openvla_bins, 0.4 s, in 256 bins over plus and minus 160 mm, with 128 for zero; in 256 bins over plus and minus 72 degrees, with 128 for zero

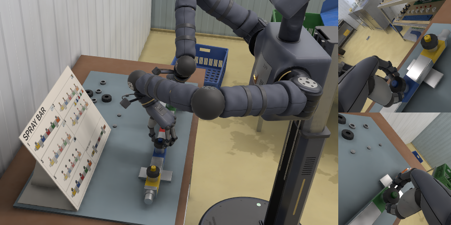R 10 -61 1768, -5 82 57, -22 -57 79, 35, tips 15 21 125, 24 72 126, 6 71 126, -10 43 56, -22 42 51. L -29 99 1533, -5 82 57, -85 -34 41, 35, tips 14 -19 125, 24 -68 125, 7 -70 126, -10 -43 56, -22 -42 51. Camera 1063, 5 -82 -57

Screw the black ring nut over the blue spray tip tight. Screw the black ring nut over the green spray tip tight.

128 128 128 129 114 118 116 127 118 129 128 135 129 128 135 129 128 128 128 128 128 128 128 127 128 129 114 118 116 128 138 129 129 122 129 128 121 129 128 128 128 128 128 128
